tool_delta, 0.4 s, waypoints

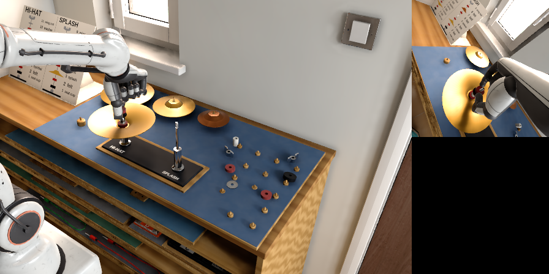R -238 610 989, 1 100 3, 0 -3 100, 11, tips 24 43 154, 25 87 156, 9 63 91, -15 60 81, -31 58 74. Base. Camera 752, 1 58 82, 100 -2 0

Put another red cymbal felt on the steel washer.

R499500509500500500489t501503499i500497499m500500500r500500500l501500500 B500500500
